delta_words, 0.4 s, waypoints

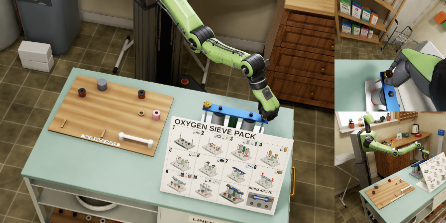R 432 1344 1089, 0 100 0, 63 0 -77, 13, tips 15 27 124, 15 66 125, 7 44 63, -10 43 56. Base. Camera 1500, 3 78 63, 100 -4 0

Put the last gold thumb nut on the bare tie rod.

R down 2 tipaway 0 open 4t500496500i500505500m500500503r500499502 B500500500
